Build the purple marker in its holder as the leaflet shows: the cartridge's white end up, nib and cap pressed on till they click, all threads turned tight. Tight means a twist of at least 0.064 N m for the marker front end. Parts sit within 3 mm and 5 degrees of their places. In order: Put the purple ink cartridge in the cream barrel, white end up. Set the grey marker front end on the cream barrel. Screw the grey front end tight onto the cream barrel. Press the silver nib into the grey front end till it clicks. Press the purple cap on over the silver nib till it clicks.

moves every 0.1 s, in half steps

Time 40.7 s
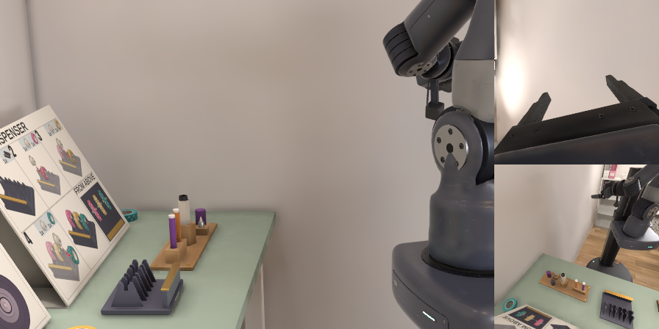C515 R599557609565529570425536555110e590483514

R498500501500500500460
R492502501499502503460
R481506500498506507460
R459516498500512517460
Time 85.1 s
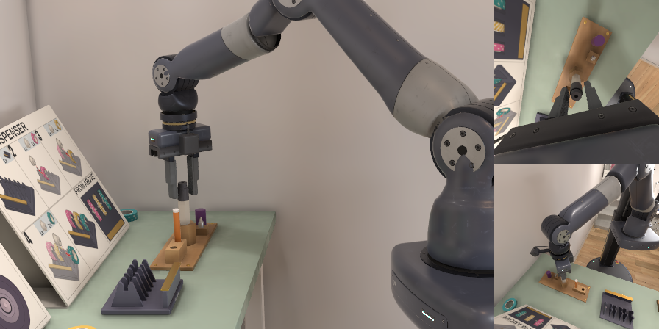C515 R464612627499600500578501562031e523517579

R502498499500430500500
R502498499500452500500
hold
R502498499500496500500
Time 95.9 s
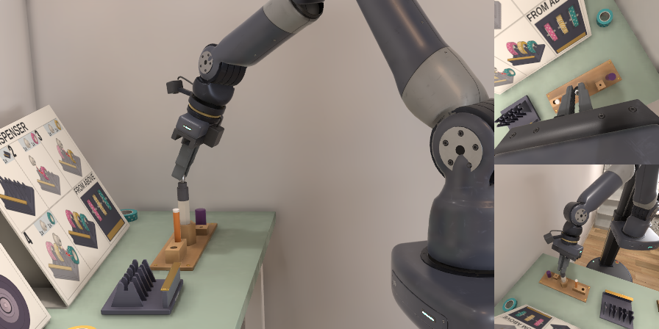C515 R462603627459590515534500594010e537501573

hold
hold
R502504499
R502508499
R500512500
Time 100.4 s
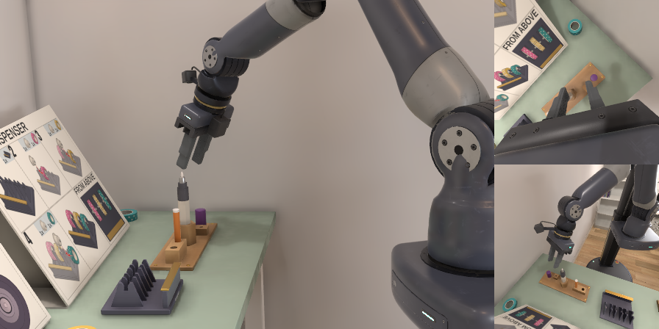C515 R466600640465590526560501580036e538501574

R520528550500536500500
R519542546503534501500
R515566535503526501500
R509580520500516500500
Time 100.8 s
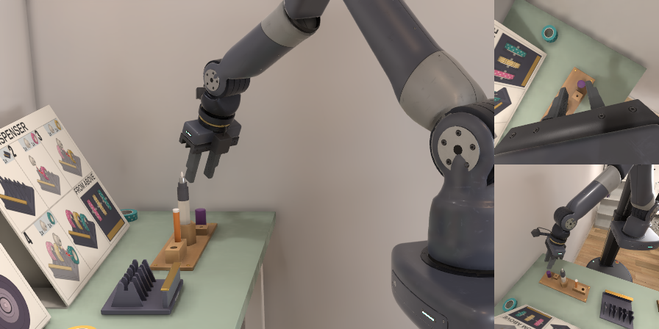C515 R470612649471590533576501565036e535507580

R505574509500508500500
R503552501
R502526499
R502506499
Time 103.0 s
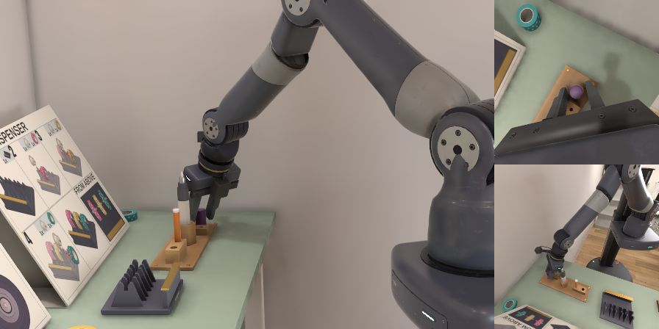C515 R468632651472590534578501563036e528521588

hold
hold
hold
hold
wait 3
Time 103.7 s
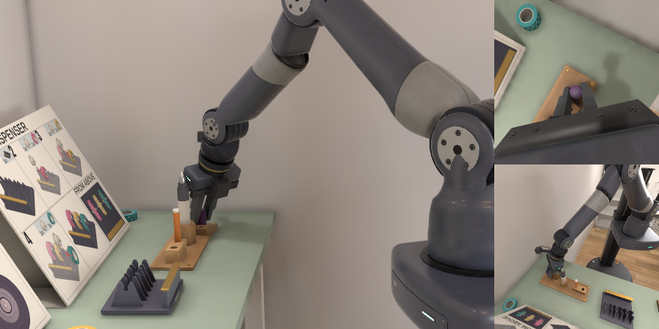C515 R469632651472590534578501563021e528521588

R499476498
R499452498500498500500
R501422497500496500500
R501398497500494500500
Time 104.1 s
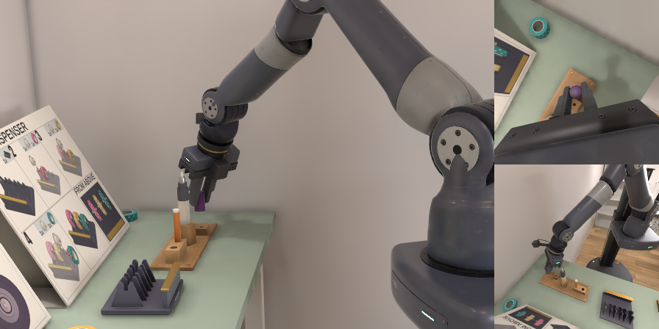C515 R468619651471590533576501565021e530515585

R499390492500494500500
R495396479500494500500
R488414449500494500500
R481436424500494500500
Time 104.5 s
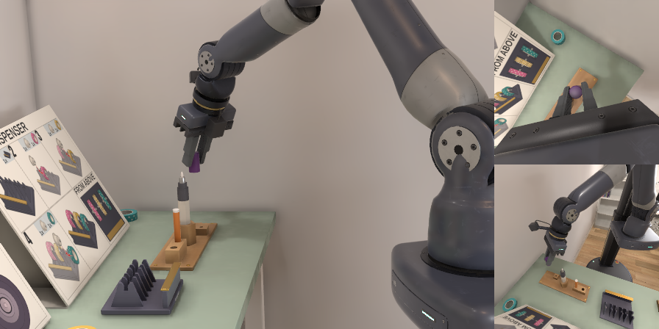C515 R467599644469590532573501568021e537504576

R477454413500494500500
R481468416500494500500
R487488441
R493506469
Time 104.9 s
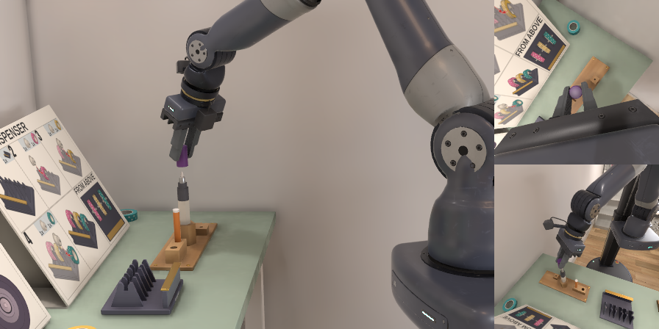C515 R463594628468590531571500570021e538497566

R498510488
hold
R500500500500498500500
hold
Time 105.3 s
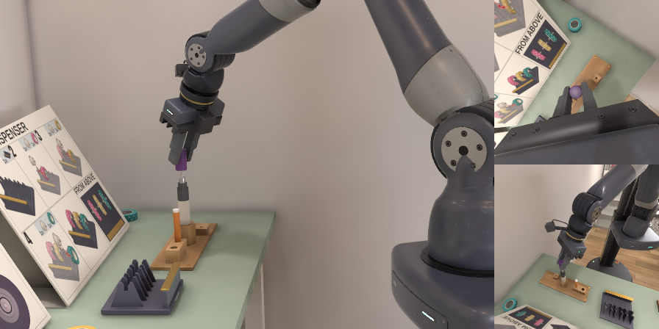C515 R462595628468590531570500571021e538497566

hold
R500508500491500493500
R499520503483500483500
R498526505480500480500
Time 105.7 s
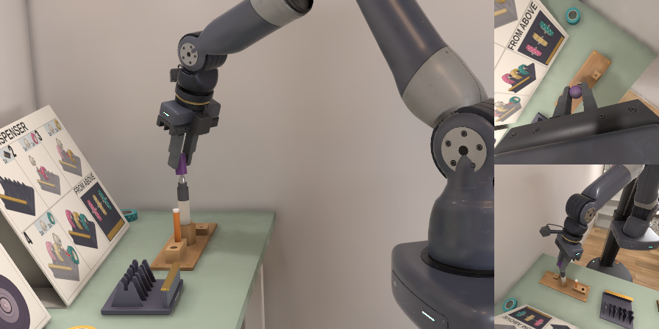C515 R462598628476594523570500571021e535500568

R499526503481500481500
R500518500488500489500
R500510500
R503504497
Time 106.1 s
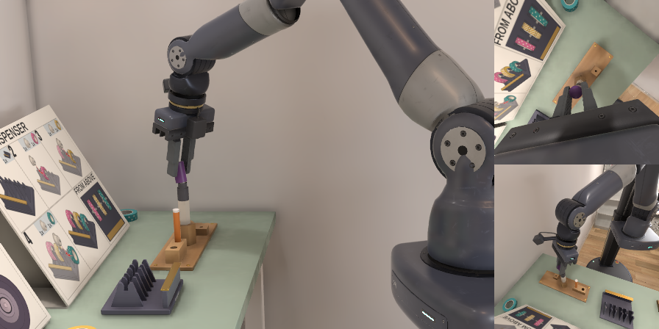C515 R462602628482597516570501571021e531505572

R507502495
R508500493503500501500
R508502493503500503500
R505500496509500507500
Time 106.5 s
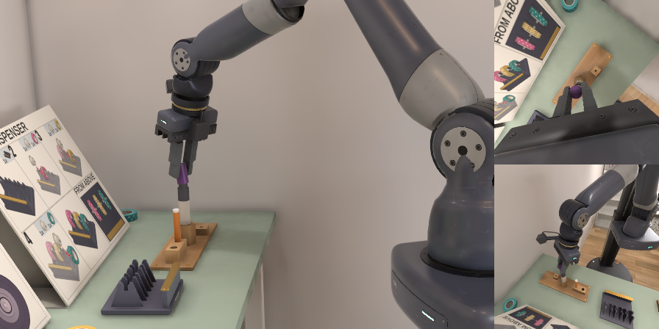C515 R463602628479596519570501571021e532504571

R503500497514500514500
R502500499517500517500
R500500500516500516500
R500500500510500509500
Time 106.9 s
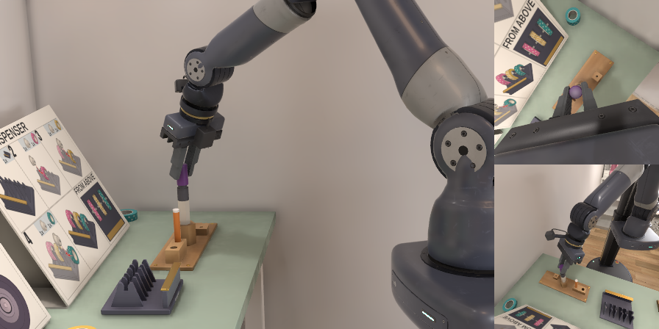C515 R463603628469591530570501571021e535500569

R500500500504500505500
hold
hold
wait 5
R500504500
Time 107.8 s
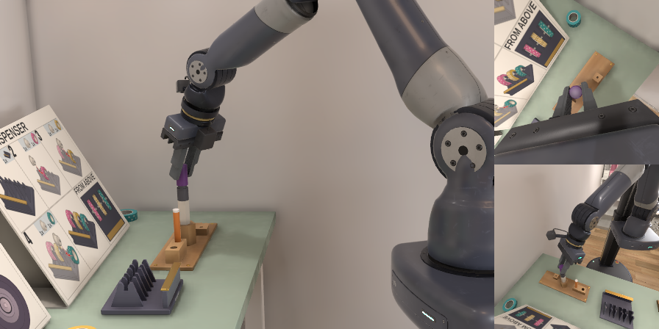C515 R463603628468590530570501571021e535500568

R501510502
R502514499
R502516499
R502520499
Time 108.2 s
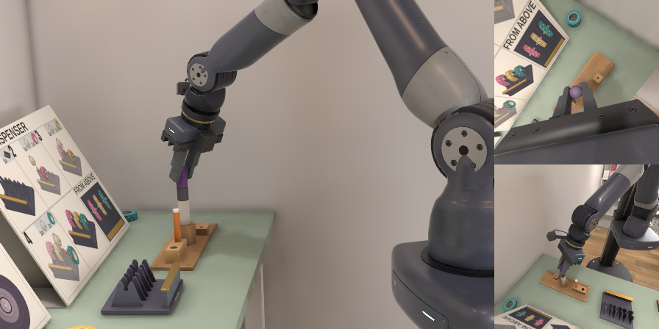C515 R462604628467589531570501571021e535501569

R502524499
R500524500
hold
R500516500499500498500
R502508499
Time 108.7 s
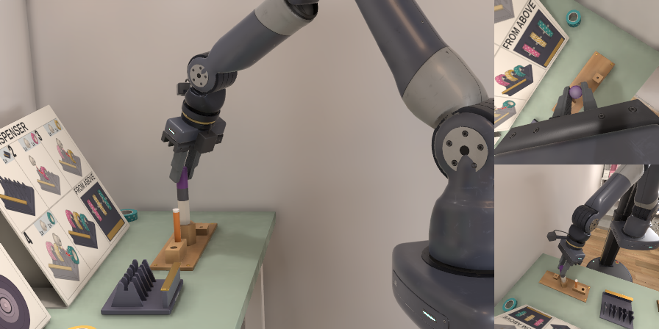C515 R462604628468589531570501571021e535501569

R502500499
R502494499
R500492500
hold
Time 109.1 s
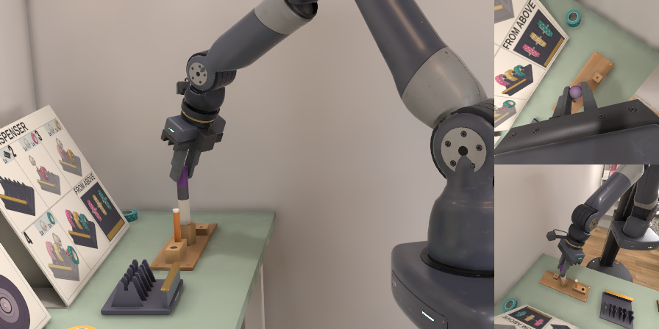C515 R463603628468590531570501571021e535500568

hold
R502498499
hold
R502502499
R502504499
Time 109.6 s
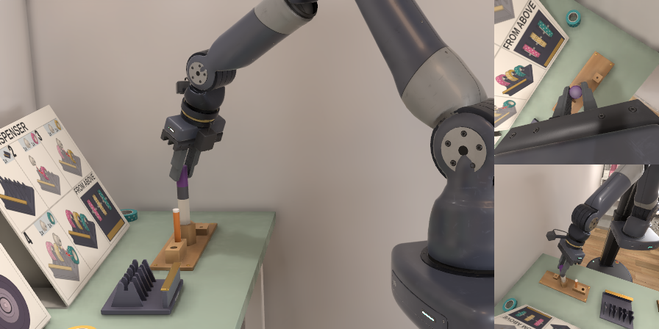C515 R463603628468590530570501571021e535500569

R502506499
R502504499
hold
hold
R500502500500500500521
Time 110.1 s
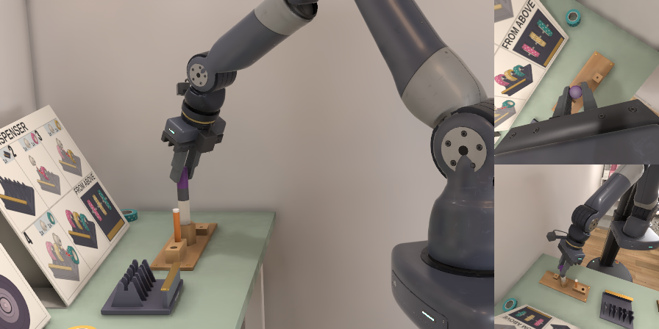C515 R463604628468590531570501571021e535501569

hold
hold
R501500497
hold
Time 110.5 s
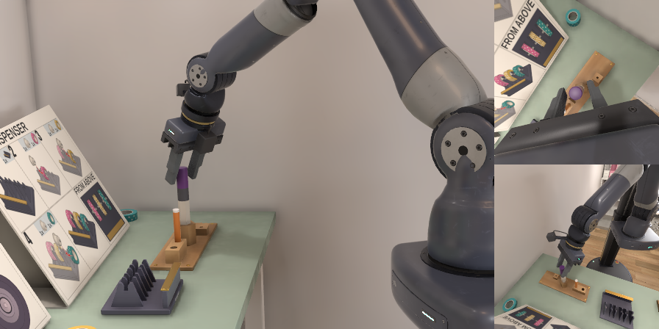C515 R462604628468590531570501571042e535501569

hold
R502490499
R505478496
R512460487
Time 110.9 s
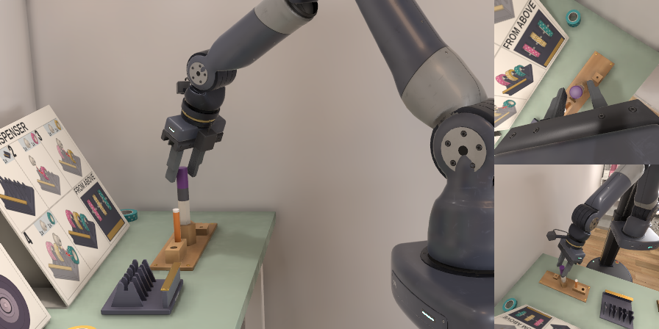C515 R463603628468590531570501571042e535500568

R524444477
R538440463
R549446453
R545460454
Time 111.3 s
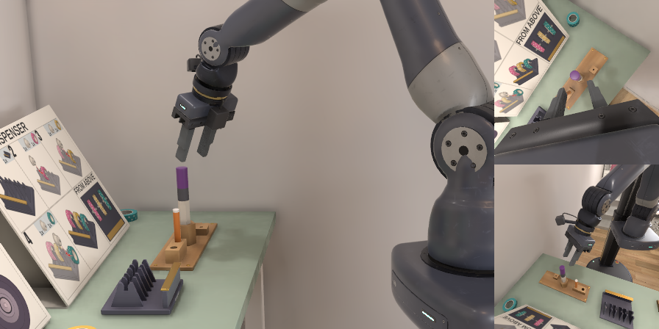C515 R470591620468590531570501571042e545491560

R535472466
R519484481
R508494493
hold
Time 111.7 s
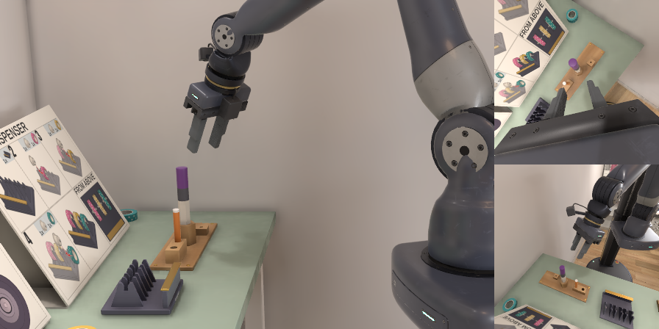C515 R475587616468590531570501571042e550488555

hold
hold
R502498499
hold
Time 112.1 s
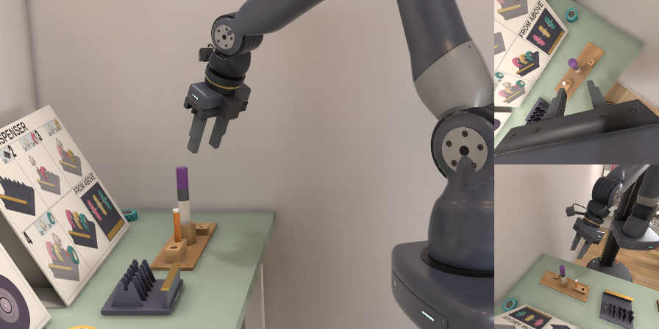C515 R475587616468590531570501571042e550488556

hold
hold
hold
hold
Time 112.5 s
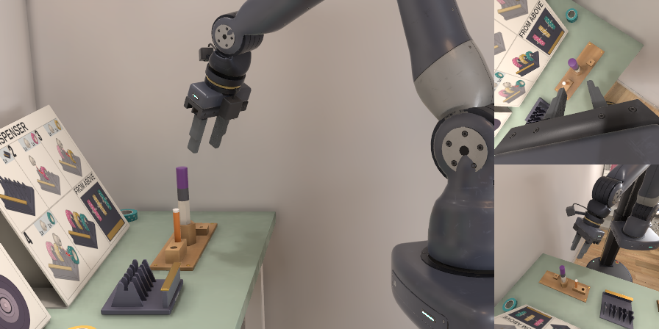C515 R475587616468590530570501571042e550488555

done
